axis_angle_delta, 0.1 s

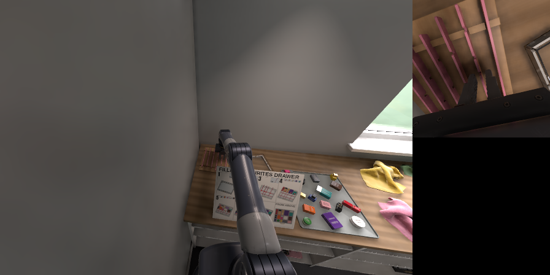R 729 24 37, 0 1 -100, -20 -98 -1, 18. Base. Camera 28 153 825, 77 -1 -64, -1 -100 0

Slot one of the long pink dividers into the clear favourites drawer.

position: 0.0 -0.1 -1.2
base: 0.0 0.0 0.0
